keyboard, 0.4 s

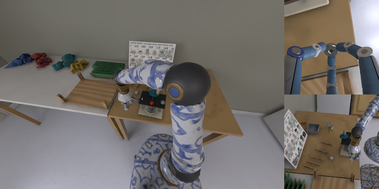R -103 558 360, 0 100 -1, -84 -1 -54, 23, tips 0 -20 146, 16 9 145, -16 10 146. Base. Camera 624, 0 77 63, 100 0 0

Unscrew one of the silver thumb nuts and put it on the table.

> a5 f44 s1 e12 x15
